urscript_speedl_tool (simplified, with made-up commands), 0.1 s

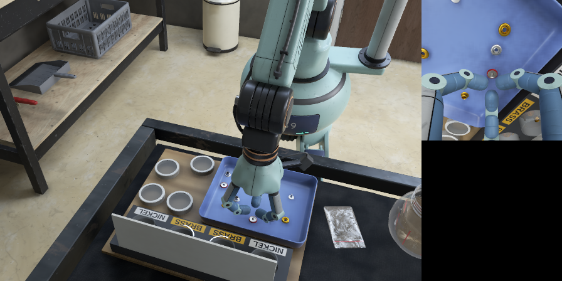R 84 628 507, 0 100 -1, -30 -1 -95, 12, tips 0 -14 133, 13 7 133, -13 7 133. Base. Camera 668, 0 66 75, 100 0 0

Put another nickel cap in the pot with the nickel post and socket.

speedl(in_tool([0.001, 0.004, 0.060, 0.02, 0.04, 0.04]), a=5)
rq_move(233)
set_thumb([0.000, 0.000, 0.000])
set_index([0.000, 0.000, 0.000])
set_middle([0.000, 0.000, 0.000])
set_base([0.000, 0.000, 0.00])
